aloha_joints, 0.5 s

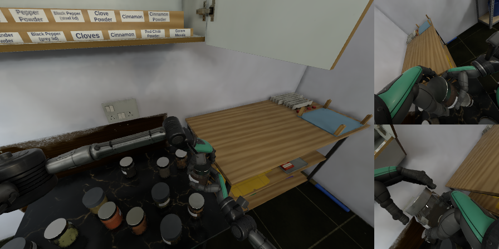R joints -9 26 -30 100 36 13 71, 439 -43 965, 42 91 -1, 91 -42 1, 70, tips 16 3 124, 19 89 125, 4 88 125, -13 89 122, -28 88 109. L joints 66 29 -78 103 60 -61 15, 435 -52 1028, -2 4 -100, -53 85 5, 87, tips 15 5 125, 21 -98 126, 4 -98 126, -13 -99 122, -28 -98 106. Torso joints 394. Base. Head 0 36. Camera 94 0 1469, 81 0 -59, 0 -100 0
[1.156, 0.501, -1.359, 1.793, 1.053, -1.066, 0.259, 0.91, 0.015, 0.005, 0.125, 0.021, -0.098, 0.126, 0.004, -0.098, 0.126, -0.013, -0.099, 0.122, -0.028, -0.098, 0.106, -0.164, 0.451, -0.529, 1.737, 0.629, 0.229, 1.233, 0.73, 0.016, 0.003, 0.124, 0.019, 0.089, 0.125, 0.004, 0.088, 0.125, -0.013, 0.089, 0.122, -0.028, 0.088, 0.109, 0.394, 0.000, 0.000, 0.000, -0.001, 0.620]

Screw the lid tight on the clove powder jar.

[1.092, 0.417, -1.354, 1.884, 0.615, -1.367, 0.973, 0.91, 0.015, 0.005, 0.125, 0.021, -0.098, 0.126, 0.004, -0.098, 0.126, -0.013, -0.099, 0.122, -0.028, -0.098, 0.106, -0.166, 0.449, -0.526, 1.742, 0.629, 0.224, 1.230, 0.58, 0.017, 0.049, 0.115, 0.020, 0.063, 0.123, 0.004, 0.075, 0.123, -0.012, 0.084, 0.122, -0.027, 0.086, 0.110, 0.394, 0.000, 0.000, 0.000, -0.001, 0.619]
